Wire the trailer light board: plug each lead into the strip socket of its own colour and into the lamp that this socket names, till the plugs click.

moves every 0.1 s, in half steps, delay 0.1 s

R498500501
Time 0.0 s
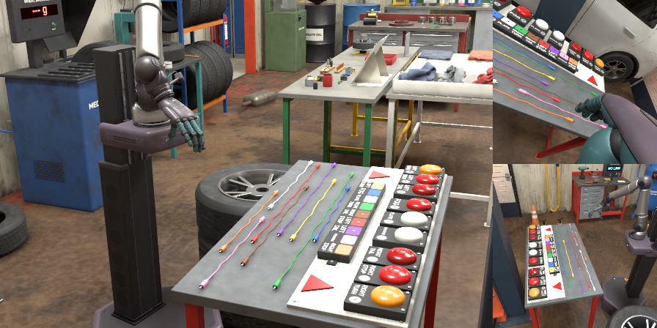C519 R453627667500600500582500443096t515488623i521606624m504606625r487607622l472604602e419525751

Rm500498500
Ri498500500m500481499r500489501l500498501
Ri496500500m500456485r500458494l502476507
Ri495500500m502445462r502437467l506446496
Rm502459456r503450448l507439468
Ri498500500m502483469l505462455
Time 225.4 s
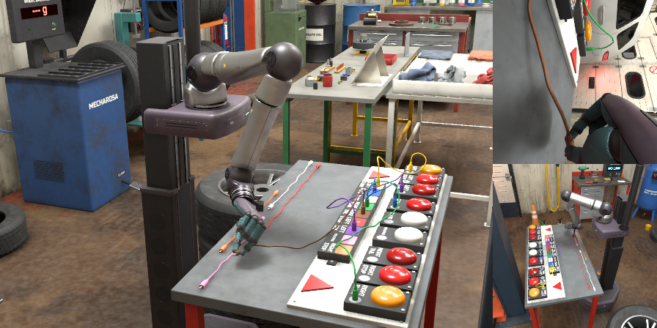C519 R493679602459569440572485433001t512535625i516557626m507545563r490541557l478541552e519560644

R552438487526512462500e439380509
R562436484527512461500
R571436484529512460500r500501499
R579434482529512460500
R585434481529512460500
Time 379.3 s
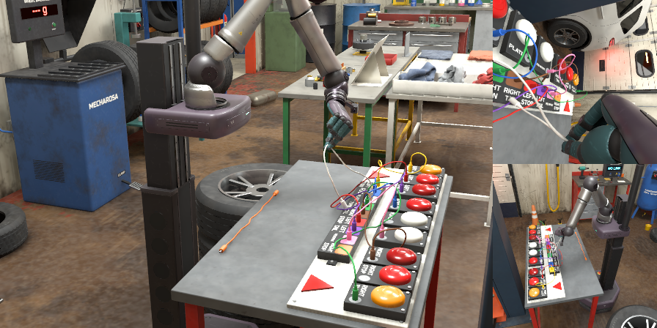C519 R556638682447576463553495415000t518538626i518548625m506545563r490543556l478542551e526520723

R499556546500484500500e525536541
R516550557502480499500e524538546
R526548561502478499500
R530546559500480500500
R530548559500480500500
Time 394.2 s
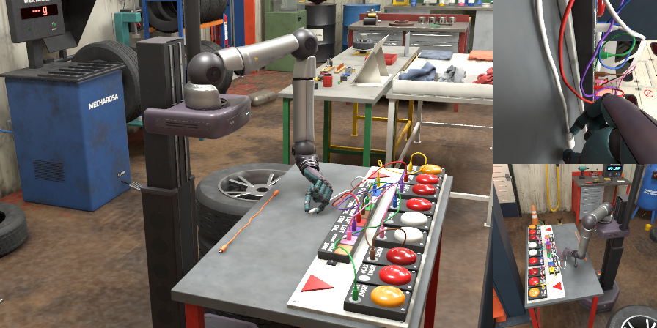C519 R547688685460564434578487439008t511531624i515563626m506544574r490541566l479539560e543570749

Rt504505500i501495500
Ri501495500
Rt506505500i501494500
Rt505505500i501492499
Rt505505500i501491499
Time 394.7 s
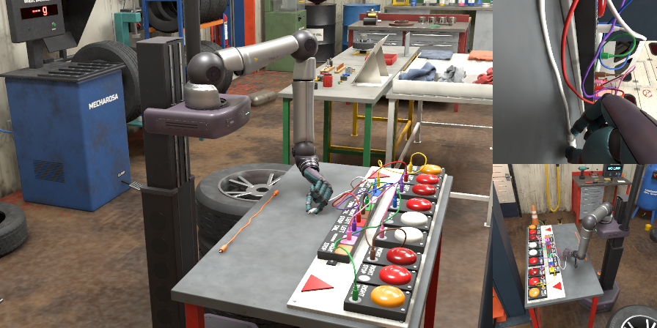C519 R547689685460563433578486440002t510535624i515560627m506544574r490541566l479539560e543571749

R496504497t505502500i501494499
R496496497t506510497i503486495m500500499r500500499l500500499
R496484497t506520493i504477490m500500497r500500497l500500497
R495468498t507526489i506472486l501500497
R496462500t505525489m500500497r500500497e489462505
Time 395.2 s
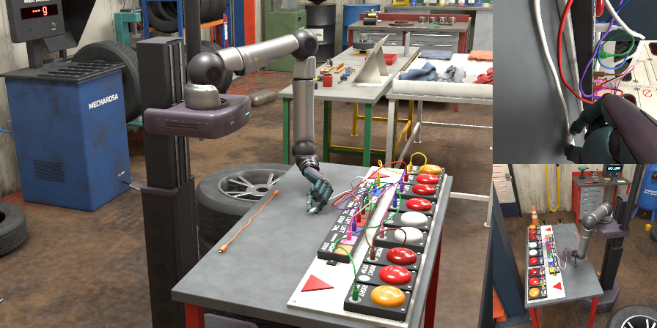C519 R547687685460564434578486439000t511537624i521556626m506544572r490541563l479539557e543569749

R497460499t506522491i499477489m500500497r500500497l501501497e490464503
R497468499t509515496i502486495m500500497
Rt509513497i501489497m500500497r500500497l500500498
Ri500489496m500500497r500500497l500500498
Ri501487495m500500497l500500498
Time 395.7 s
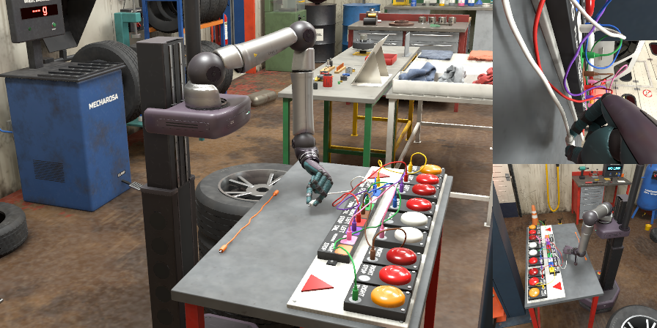C519 R547681685460564434579487440000t513535625i516557626m506544567r490540559l479540554e541563749

Rt503514495m500500497r500501498l500501498
hold
Rt501514495m500501498r499501498l500501499
R496496497
R495486491505502493500
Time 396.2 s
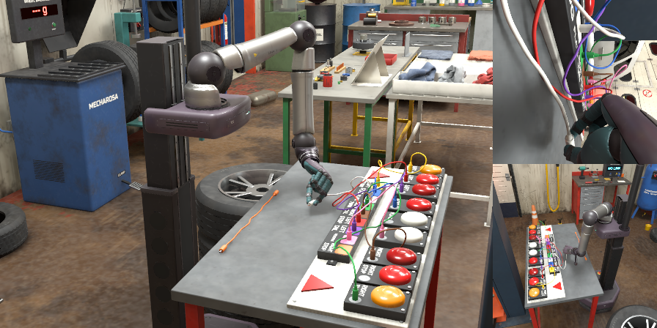C519 R547681685460564434578487440001t513535624i517557626m506545564r490541557l479541551e541563749

R495474485512504485500m500500499r500502499l500501499
R492458475519506475500
R489448470524508468500
R487440466528510463500
R486440464530512462500
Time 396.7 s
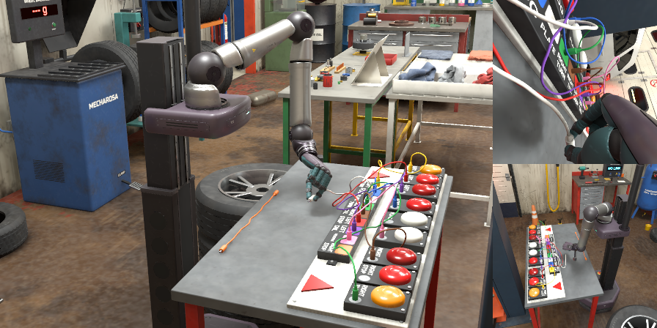C519 R546674681469577444574482435001t512535624i517557626m506545563r490543556l478542550e539552747

R488438463530512462500
R492440462530512462500
R496442462532512461500
R500446460532512461500
R508448458532512461500
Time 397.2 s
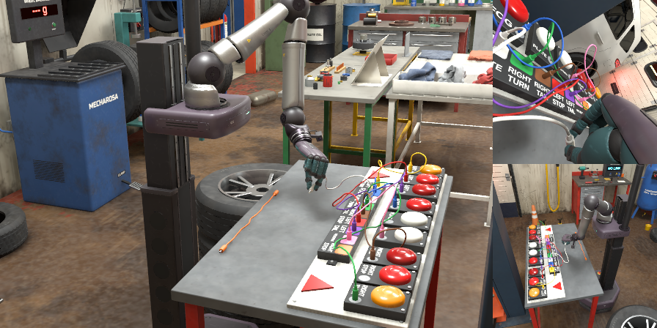C519 R546663675488593464563479425001t512535624i517557626m506545563r490543556l478542550e534537739

R516450456529510460500
R525452456529510460500
R531456455531510459500
R540460455532510461500
R545462452532510461500
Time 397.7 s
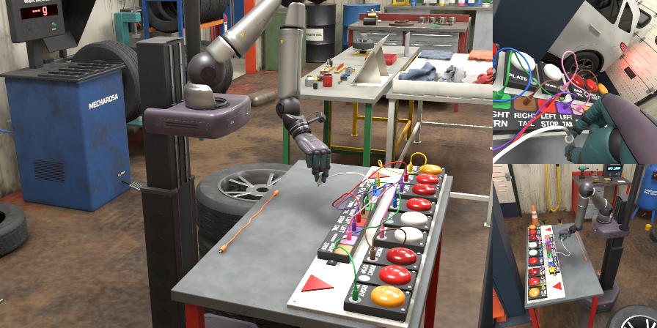C519 R552654667512598485551481416001t512535624i517557626m506545563r490543556l478542550e531524716

R553466450529510460500
R559470452529510460500
R568478449531512459500
R577486449532512461500
R588498448530510462500t503514496
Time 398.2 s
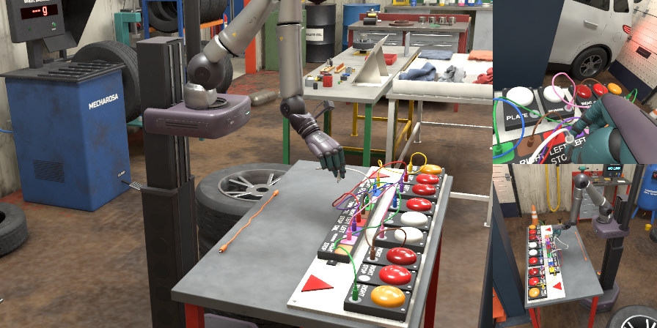C519 R566649658538593503540487409001t512535624i517557626m506545563r490543556l478542550e525520695

R593506450527508466500
R594512454524508468500t503516495i502485495
R586514461521508471500t504519493i502482493
R566512471516506478500t505521492i503480492
R545508479511504486500t506524491i504477490
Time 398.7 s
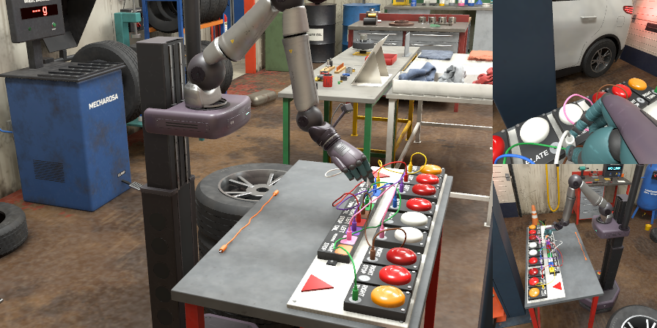C519 R585651650557581515533495406000t511536624i518557626m506545563r490543556l478542550e527527679

R526504489507502492500t506525490i503475488
Rt507516494i497483492
Rt510511497i499488495
Rt512512497i502488496
Ri502489496
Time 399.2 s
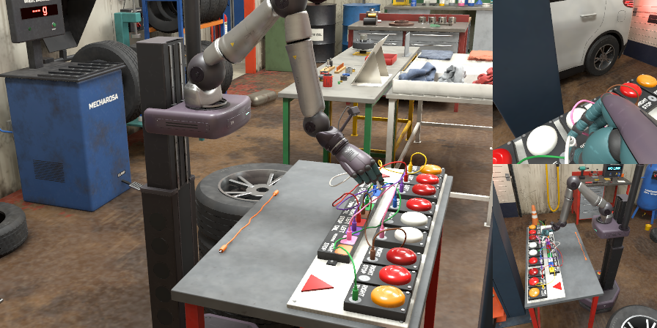C519 R589652648559579517532497405000t510535624i516556626m506545563r490543556l478542550e527529676

Rt507514496
hold
Rt503514496
hold
R496498502
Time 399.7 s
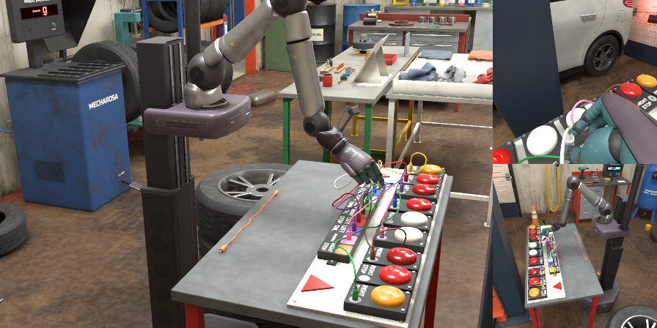C519 R589652648559579517532496405001t513535624i516557626m506545563r490543556l478542550e527529676

hold
hold
hold
R501512497t502514496i502487496
R504526494501500502500
R506544490502500504500
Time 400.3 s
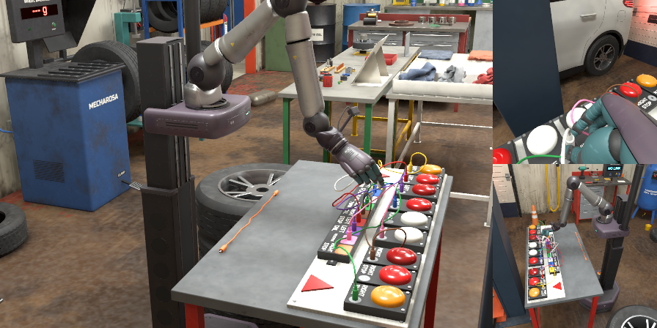C519 R589653648559579517532497405001t512535624i516557626m506545563r490543556l478542550e528531676

R508556489503500505500
R507564487503500505500
R507568487503500505500
R506564486t504513496i502484495
R504556487e525552487
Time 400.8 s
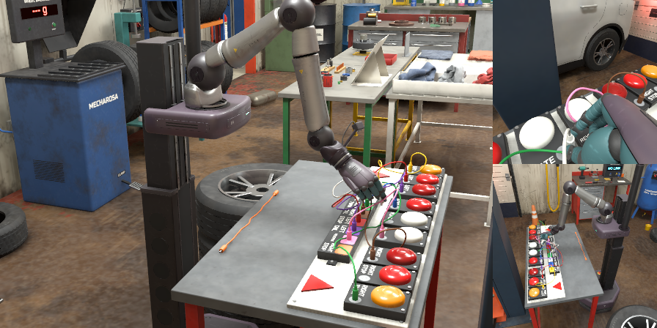C519 R591666646556580519532499405001t512535624i516557627m506545563r490543556l478542550e533541672

R502542490
R501530493
hold
R499508498
hold
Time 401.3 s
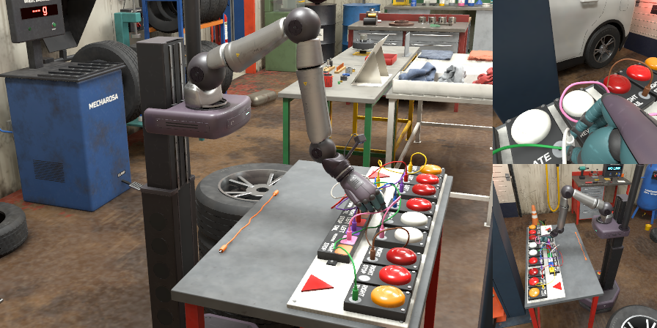C519 R591672644556581519532500405001t512535625i516556627m506545563r490543556l478542550e536546670

hold
hold
R503500505502500499500
R509502509
R516504514504500498500
R517506516
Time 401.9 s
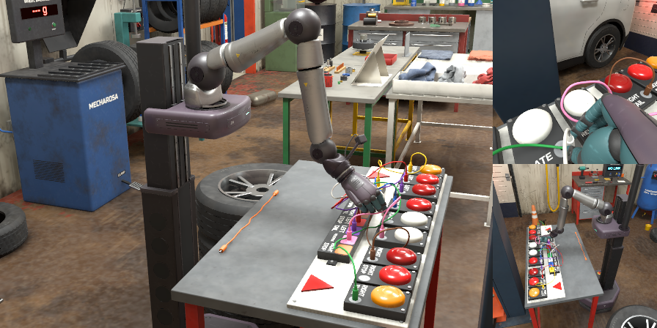C519 R593672645556580519532500405001t512535625i516556627m506545563r490543556l478542550e536547671

R514508515
R510510511502500499500
R505508506
R503506501
R504504494
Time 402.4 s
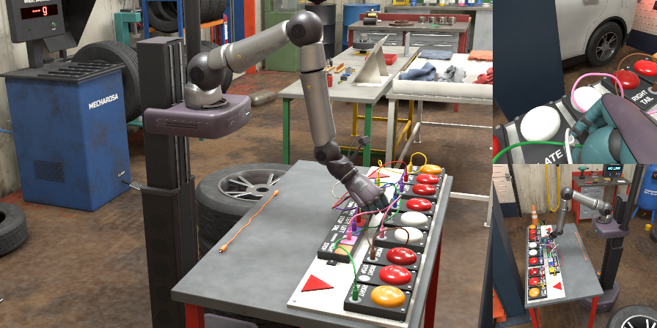C519 R595674647557580520532501405001t512535625i516556627m506545563r490543556l478542550e537549672

R504502487
R508500480
R511498477
hold
hold
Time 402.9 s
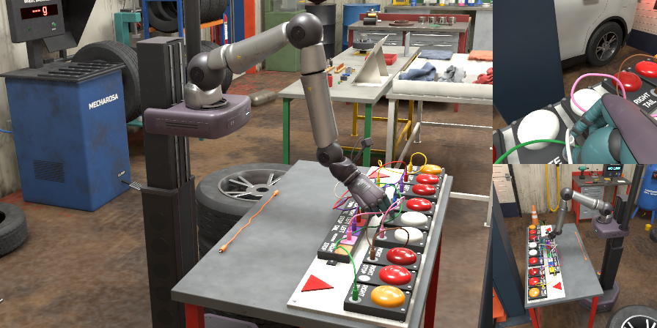C519 R597675644557580520532501405001t512535625i516556627m506545563r490543556l478542550e537550670

R496498505
R491498513
R489498514
hold
hold
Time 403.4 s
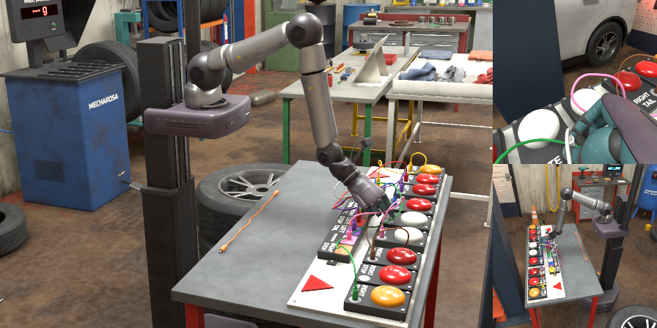C519 R596674646557580520532501405001t512535625i516556627m506545563r490543556l478542550e537550671

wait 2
R503500492
R506500486
R510500479
R511500477
hold
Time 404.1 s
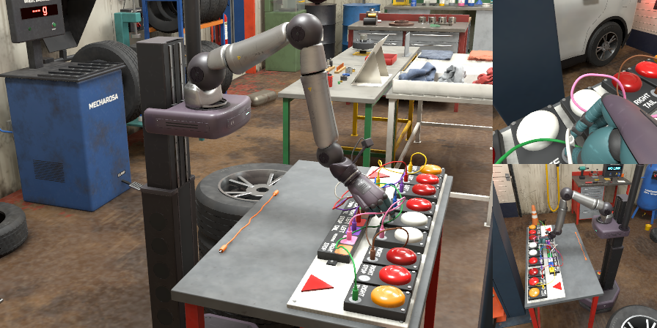C519 R597675644557580520532501405001t512535625i516556627m506545563r490543556l478542550e537550669

hold
R496498505
R491498513
R486498521
R487498522
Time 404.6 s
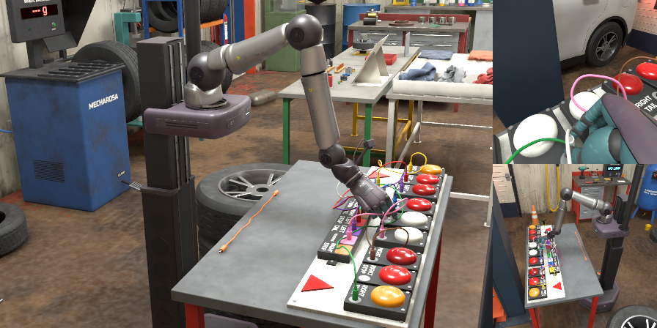C519 R598675643557580520532501405001t512535625i516556627m506545563r490543556l478542550e537550669

R489498517
hold
hold
hold
hold
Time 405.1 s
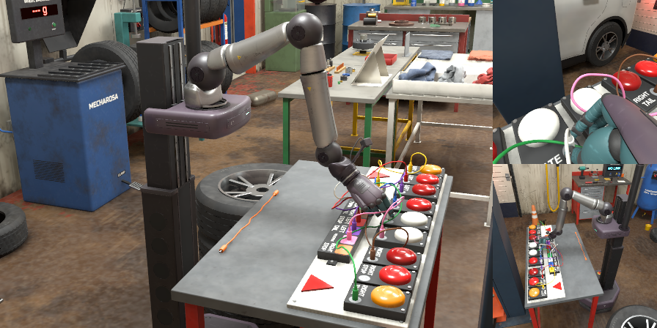C519 R596675646557580520532501405001t512535625i516556627m506545563r490543556l478542550e537550670

R503498487
R509498473
R517498462
R522498460
R526498462
R529498465
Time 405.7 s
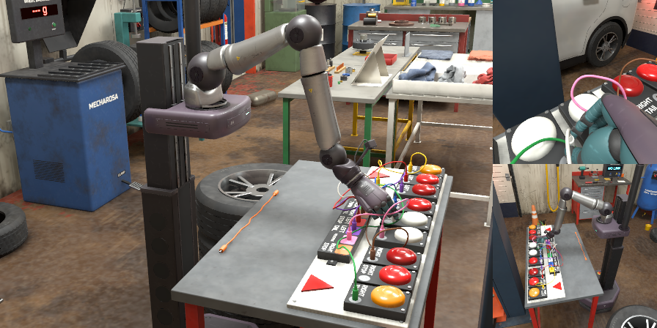C519 R600675639557580520532502405001t512535625i516556627m506545563r490543556l478542550e536551667

R530498471
R528498477
R525498483
R519498488
R512498492
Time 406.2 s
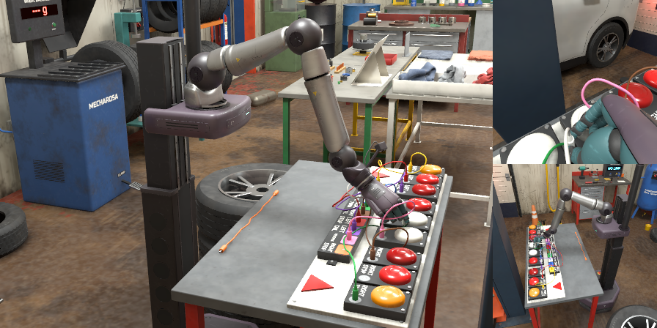C519 R605675635557580520532502405001t512535625i516556627m506545563r490543556l478542550e536553666

R503498496
R489498505
R474498515
R464498525
R457498535
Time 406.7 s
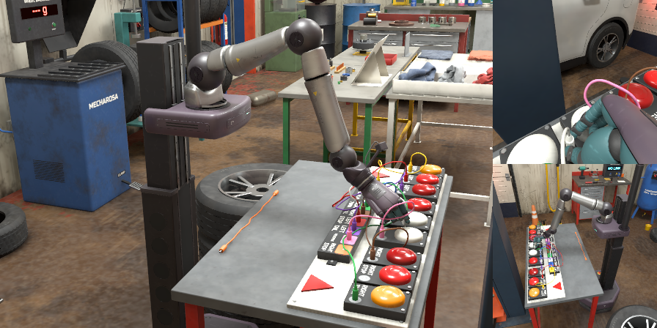C519 R603675636557580520532501405001t512535625i516556627m506545563r490543556l478542550e536553666

R458498541
R463500546e509490522
R472500541
R480500535
R487498522
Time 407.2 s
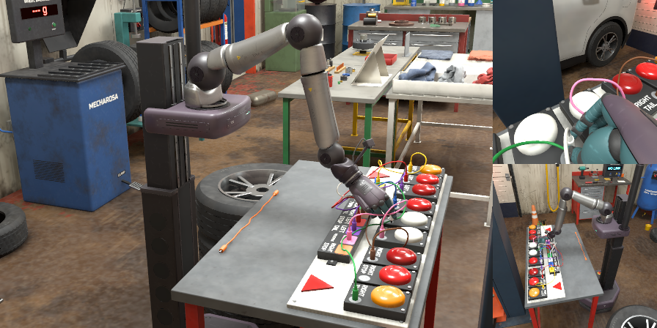C519 R597675644557580520532501405001t512535625i516556627m506545563r490543556l478542550e537550670

R493498513
hold
hold
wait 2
R497492499
R495486498
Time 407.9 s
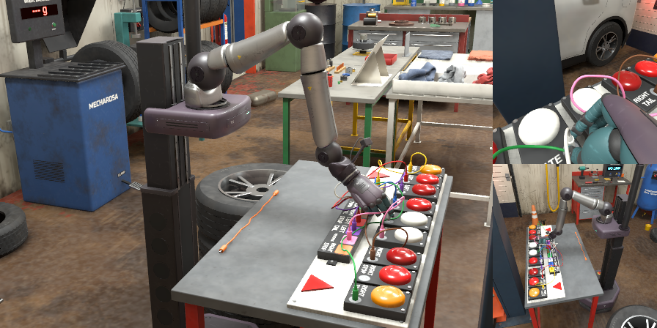C519 R596674646557580520532501405001t512535625i516556627m506545563r490543556l478542550e537550671

R485482497
R477484494
R473488491
R473492491
R481496494
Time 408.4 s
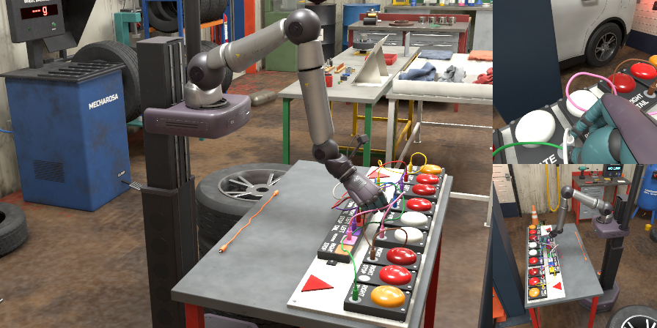C519 R593672645557580520532501405001t512535625i516556627m506545563r490543556l478542550e535547669

hold
hold
hold
R502500504
R507502510
R514502515
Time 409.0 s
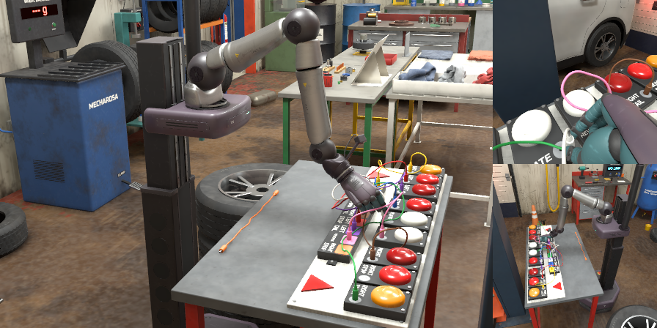C519 R592672645557580520532501405001t512535625i516556627m506545563r490543556l478542550e535547669

R519504520
R518508518
R514510513
R505510506
R503508501
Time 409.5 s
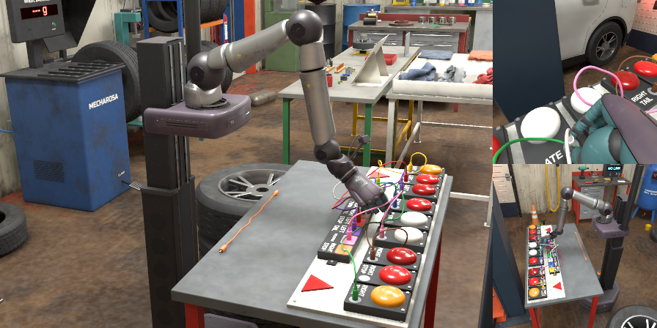C519 R595674647557580520532501405001t512535625i516556627m506545563r490543556l478542550e537549672

R502506490
R504502482
R509500473
R512498471
R515498472
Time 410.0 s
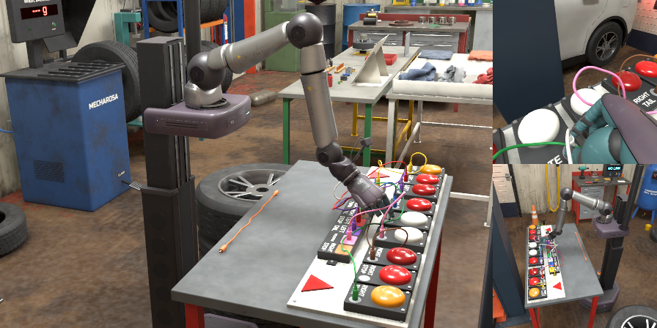C519 R597675644557580520532501405001t512535625i516556627m506545563r490543556l478542550e537550670

R515498477
R512498485
R505498493
R496498502
R488498511
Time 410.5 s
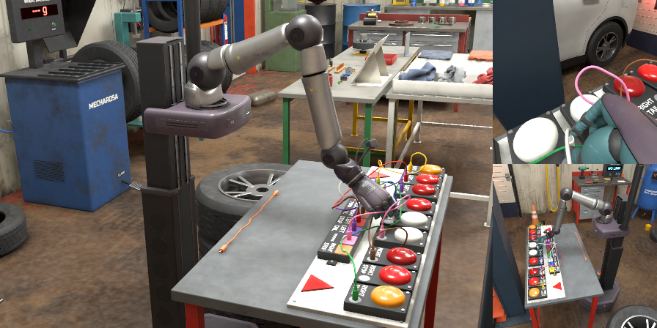C519 R599675641557580520532501405001t512535625i516556627m506545563r490543556l478542550e537551669

R484498517
R483498520
R486498521
R488500520
R491500513
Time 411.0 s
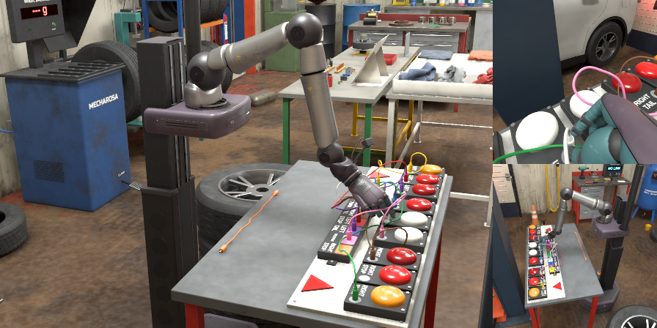C519 R597674645557580520532501405001t512535625i516556627m506545563r490543556l478542550e537550670

hold
hold
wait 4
R498506501
R498512501499502498500
R496516502495502498500
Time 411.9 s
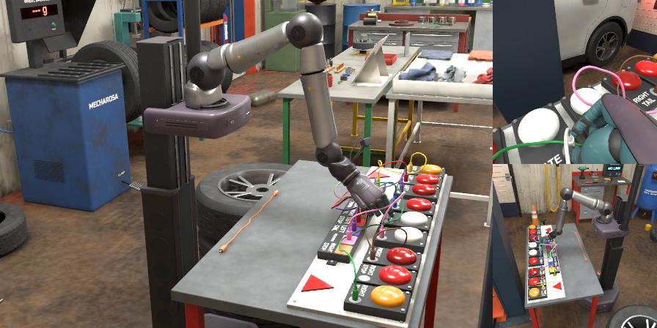C519 R596675646557580520532501405001t512535625i516556627m506545563r490543556l478542550e538550670

R496516502489500497500
Rt504518494i503482493
R496510502t504520493i504480491
Rt503523492i504477490
Rt504525491i505475489
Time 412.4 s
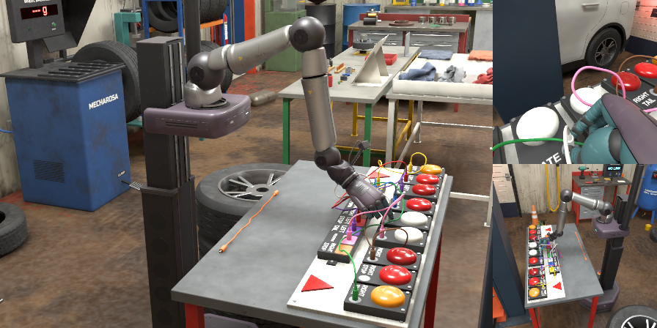C519 R596677646558579516532496405001t514534625i516556626m506545563r490543556l478542550e539553672

Rt504528489i505473488
Rt504529488i504472486
R496508502499502498500t505534484i506467482
R494512501495504496500t506536483i507465480
R494514501495504494500
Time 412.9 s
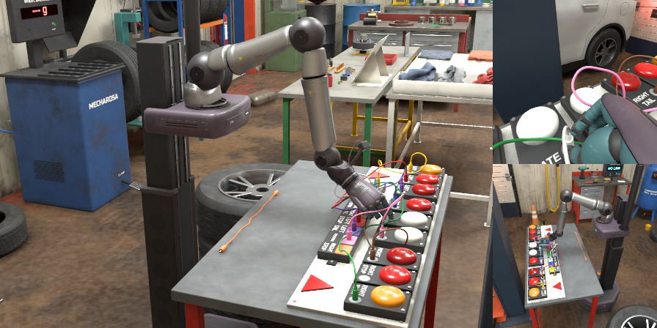C519 R596677646559579516531496405000t514535625i517555626m506545563r490543556l478542550e540553672

R494516501490502494500
R495518503490502494500
R495518503488500495500
R496516502490500498500
R496516502
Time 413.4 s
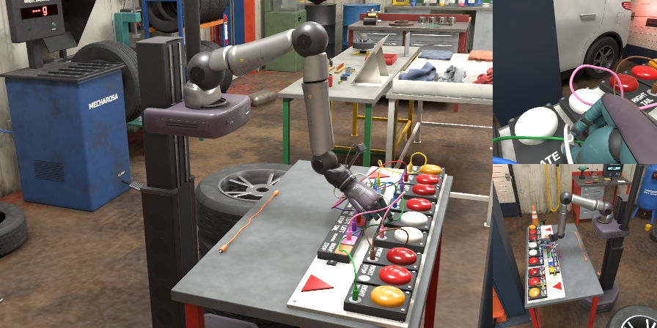C519 R596678646563577510530488405000t515535625i516555626m506545563r490543556l478542550e542557674

hold
hold
R496516500500502500500
hold
hold
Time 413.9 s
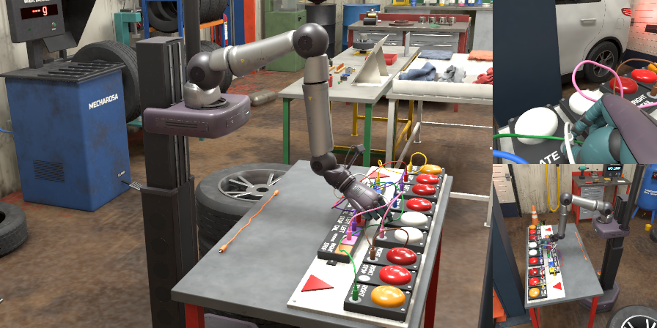C519 R596678646563577509530486406000t515535625i516555626m506545563r490543556l478542550e542558674

hold
R498518501
R498520501
hold
hold
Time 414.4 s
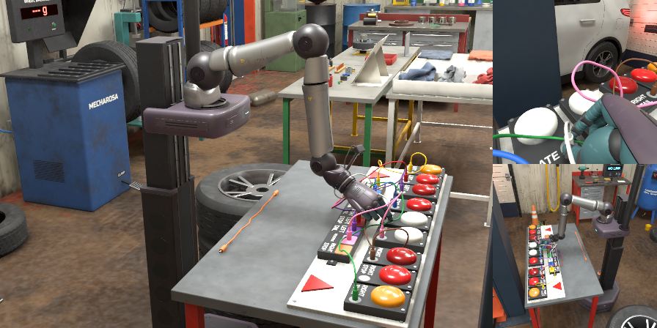C519 R596678646563577508530486406000t516535625i516556626m506545563r490543556l478542550e542558674

R497506499508500507500i507465481
R497494499514498511500t502526489i504475487m500500502r500499502l500499501
R499492498522498511500t500508497i501494496m500499507r500499504l501499503
R498494496522498511500t500494500i499508499r500498508l501498508
R498494496517498507500t500492500i498510499m500499505r500499505l500498505
